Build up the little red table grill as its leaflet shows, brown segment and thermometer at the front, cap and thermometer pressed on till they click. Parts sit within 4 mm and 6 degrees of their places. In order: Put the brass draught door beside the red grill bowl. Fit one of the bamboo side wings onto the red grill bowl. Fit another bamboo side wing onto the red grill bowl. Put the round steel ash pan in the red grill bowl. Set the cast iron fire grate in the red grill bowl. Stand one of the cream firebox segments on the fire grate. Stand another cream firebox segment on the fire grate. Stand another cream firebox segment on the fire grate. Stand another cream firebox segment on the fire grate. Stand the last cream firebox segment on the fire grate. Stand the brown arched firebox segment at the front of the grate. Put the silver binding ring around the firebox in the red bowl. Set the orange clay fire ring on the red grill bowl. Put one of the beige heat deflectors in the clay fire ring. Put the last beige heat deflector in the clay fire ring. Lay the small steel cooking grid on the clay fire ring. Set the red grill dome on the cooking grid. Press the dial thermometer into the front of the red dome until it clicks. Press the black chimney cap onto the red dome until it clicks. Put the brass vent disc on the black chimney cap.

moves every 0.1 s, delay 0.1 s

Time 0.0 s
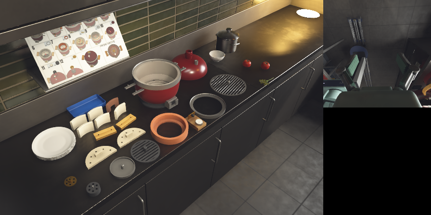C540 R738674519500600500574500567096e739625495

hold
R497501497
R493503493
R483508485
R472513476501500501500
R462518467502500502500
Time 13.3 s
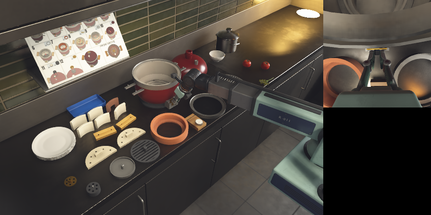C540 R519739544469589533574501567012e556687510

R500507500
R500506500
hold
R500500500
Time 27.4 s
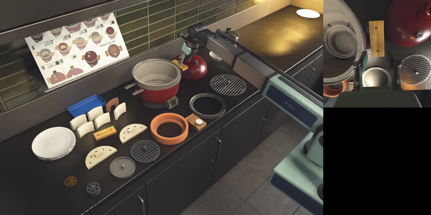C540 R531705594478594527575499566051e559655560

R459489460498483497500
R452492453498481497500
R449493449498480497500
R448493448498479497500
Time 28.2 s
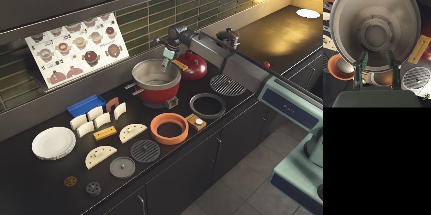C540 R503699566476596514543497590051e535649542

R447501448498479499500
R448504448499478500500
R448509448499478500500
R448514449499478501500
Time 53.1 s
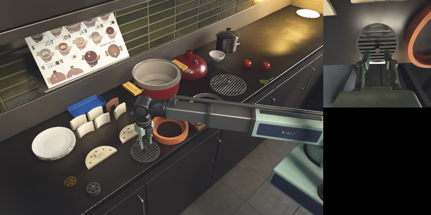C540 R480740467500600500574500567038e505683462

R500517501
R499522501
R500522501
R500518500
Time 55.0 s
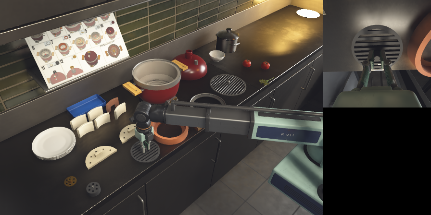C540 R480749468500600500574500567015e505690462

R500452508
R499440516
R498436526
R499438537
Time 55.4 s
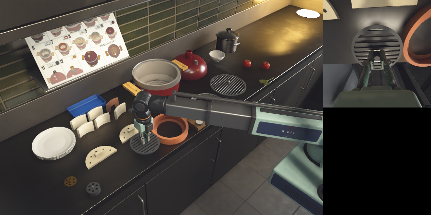C540 R480734471500600500574500567015e505679464

R500443546
R502449552
R503454556
R506459560
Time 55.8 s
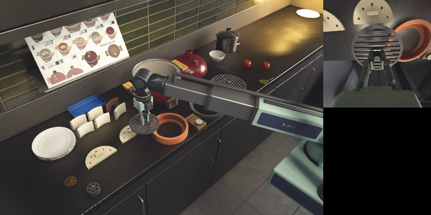C540 R480716485500600500574500567015e504663476

R507462562
R509467565
R510469566
R511474568
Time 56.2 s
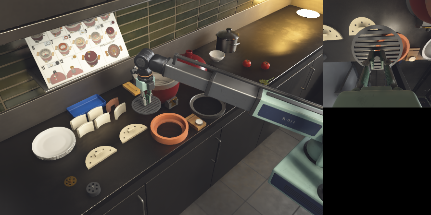C540 R482703508500600500574500567015e505650498

R512477569
R512481570
R512484570
R511489571
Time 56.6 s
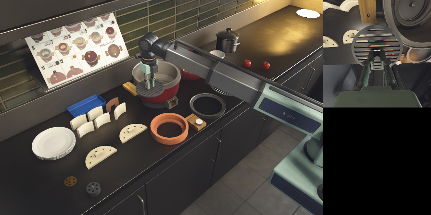C540 R486697531500600500574500567015e507645519

R511494571
R511501571
R511510570
R510523565
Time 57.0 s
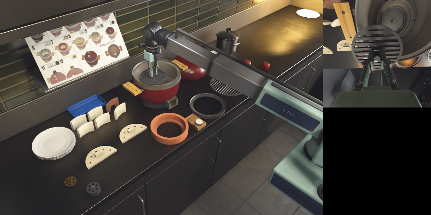C540 R489696551500600500574500567015e509644534

R509535558
R508547546
R507556535
R505561523
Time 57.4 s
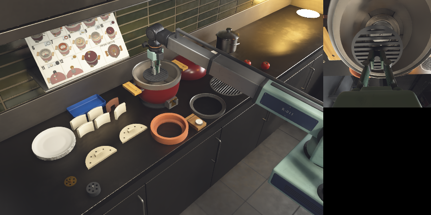C540 R491708569500600500574500567015e511652552

R503561513
R502551506500500500500
R501538502
R501523500
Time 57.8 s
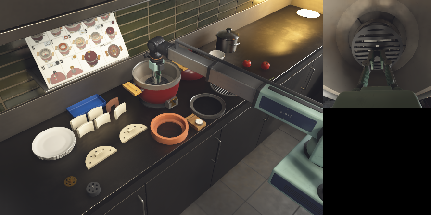C540 R492728574500600500574500567015e511670558

R500513500
hold
hold
hold
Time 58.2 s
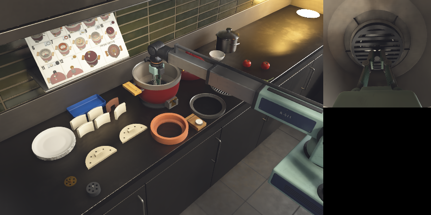C540 R492733574500600500574500567015e511676558

hold
R501499500
R501500499
R501502499
R500503499
R500504500
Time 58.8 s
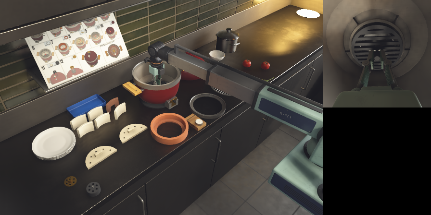C540 R493734574500600500574500567015e512677558

R500505500
R500505500
R500506500
R500504500
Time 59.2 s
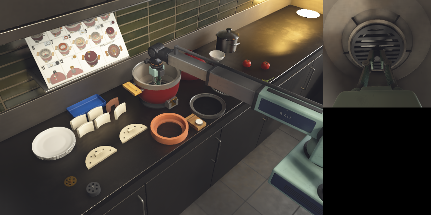C540 R492736574500600500574500567015e512679558

hold
R500498500
hold
hold
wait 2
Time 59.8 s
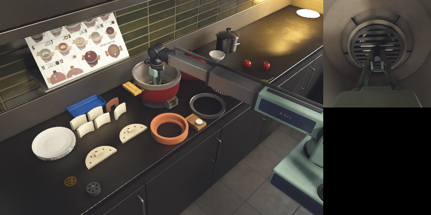C540 R492736574500600500574500567015e512679558

hold
R501500500500500500514
hold
hold
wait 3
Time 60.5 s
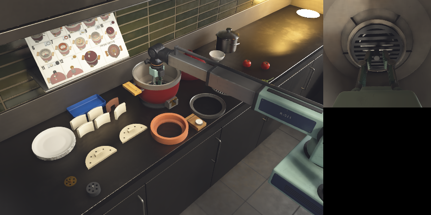C540 R493736574500600500574500567029e512679558

R500498500
R500492500
R500483499
R499470497501501500500
R498458494501504501500
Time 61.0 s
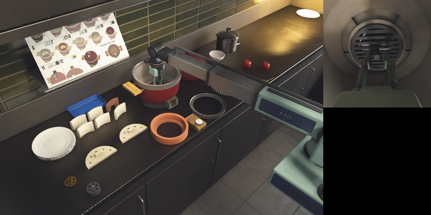C540 R493734574500600500574500567029e512677558

R495449484502510502500
R492447475503516503500
R488450467503520504500
R485456462503523504500
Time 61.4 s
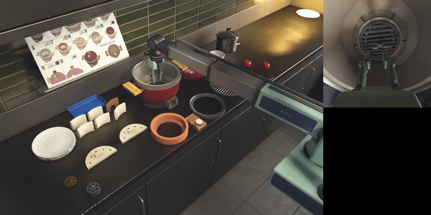C540 R491719570498600502580500560029e512664553

R483463461503524505500
R482469461503524505500
R480475460502524505500
R477480460501524505500
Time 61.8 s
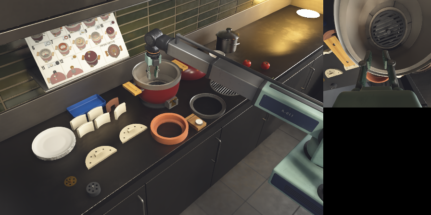C540 R486706558494600507593503537029e510653539

R474485461501525506500
R471491462501525506500
R468496463501525506500
R464501464501524506500
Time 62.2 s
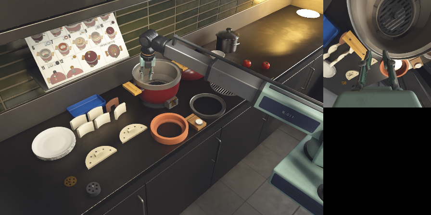C540 R477700543490599511599509507029e503648523

R461507466501524506500
R459514469500524507500
R457523474500524508500
R456531480500524508500
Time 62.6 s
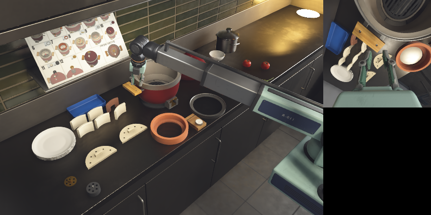C540 R465703532487598515597516480029e493652512

R456542487501522508500
R459550494501521508500
R465555501501516507500
R472554506500512505500
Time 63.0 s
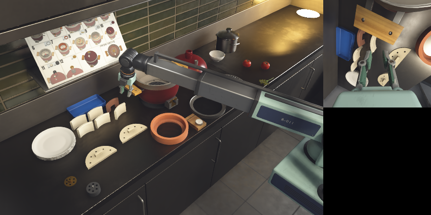C540 R452714528483597519588523460029e485661508

R481545507500507503500
R488535506500504502500
R494522504
R497512502
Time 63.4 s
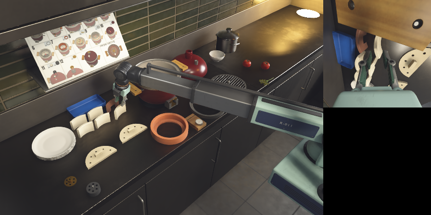C540 R444731530481596521582527450029e478677509

hold
hold
R500501500
hold
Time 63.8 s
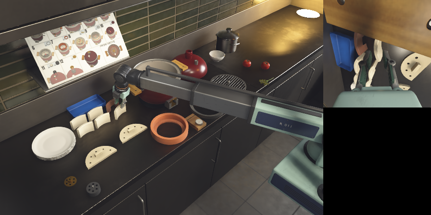C540 R444733531481596521582528450029e478678509

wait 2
R499503501
R498508502
R497515504
R496521505
R496520505
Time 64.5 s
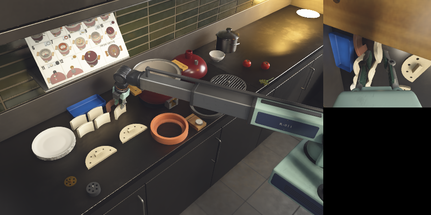C540 R443735531481596521582528450029e477680509

R496516504
R498509502
R499505501
hold
